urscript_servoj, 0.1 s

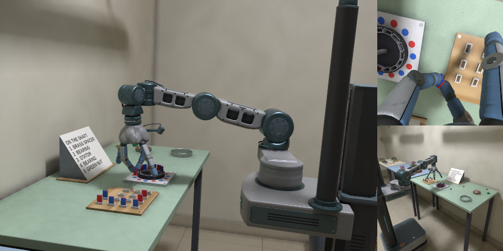R joints 80 -93 69 21 -53 95 7, 563 -9 87, -5 -8 -100, 50 86 -9, 1, tips 0 -9 158, 105 0 153, 0 11 158, -102 0 153. Torso joints 565. Base. Camera 106 1176 456, 22 -96 -16, -97 -23 5
servoj([1.4021, -1.6313, 1.2104, 0.3750, -0.9296, 1.6529, 0.1202])
rq_move(253)
set_thumb([0.000, -0.009, 0.158])
set_index([0.105, 0.000, 0.153])
set_middle([0.000, 0.011, 0.158])
set_ring([-0.102, 0.000, 0.153])
set_torso([0.565])
set_base([0.000, 0.000, 0.0000])

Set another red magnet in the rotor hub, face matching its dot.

servoj([1.3872, -1.5720, 1.2036, 0.3918, -0.8561, 1.6676, 0.1690])
rq_move(255)
set_thumb([0.000, -0.002, 0.154])
set_index([0.107, 0.000, 0.150])
set_middle([0.000, 0.000, 0.153])
